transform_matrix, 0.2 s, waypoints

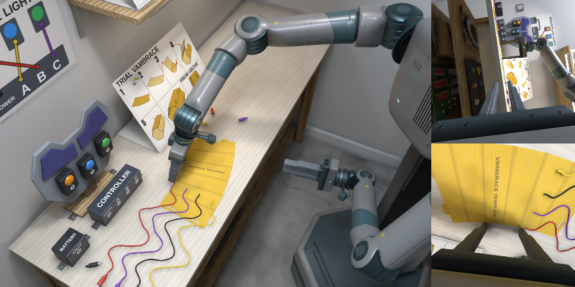R 767 -225 14, 18 -11 -98, 51 86 0, 90. L 392 -150 3, 86 -50 -1, 1 0 100, 26. Base. Camera 832 626 1090, -15 -65 -75, -97 23 0
right matrix: -0.842 0.508 0.182 0.767 0.497 0.861 -0.107 -0.225 -0.211 0.001 -0.978 0.014; gripper: 0.090
left matrix: 0.505 0.005 0.863 0.392 0.863 -0.001 -0.505 -0.150 -0.002 1.000 -0.005 0.003; gripper: 0.026
base: 0.000 0.000 0.000

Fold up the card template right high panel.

right matrix: -0.805 0.568 0.172 0.729 0.555 0.823 -0.118 -0.211 -0.209 0.001 -0.978 0.014
left matrix: 0.504 0.006 0.864 0.393 0.864 -0.001 -0.504 -0.150 -0.002 1.000 -0.006 0.002
